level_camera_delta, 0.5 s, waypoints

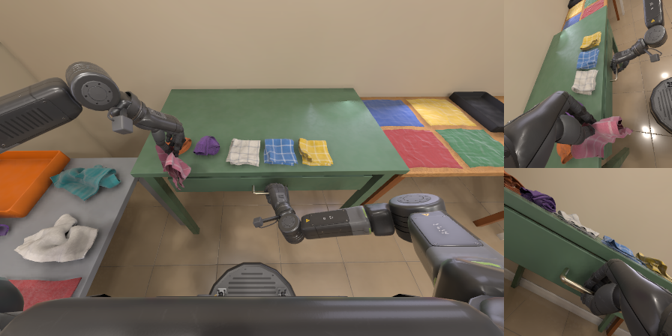R 66 654 358, -21 85 48, -1 -50 87, 0, tips 15 42 123, 21 52 126, 4 48 122, -12 46 121, -29 55 110. L -229 379 344, -14 98 -10, -81 -17 -57, 0, tips 13 -40 125, 23 -50 126, 5 -53 126, -13 -47 121, -28 -48 109. Base. Head 0 52. Camera 1416, 0 80 60, 100 0 0

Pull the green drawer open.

R500497482499500501500t503524488i499482492m500498499r501497499l501496499 L500500499500500500500t506468485i496518492m500510495r500500501l500500500 B500500500
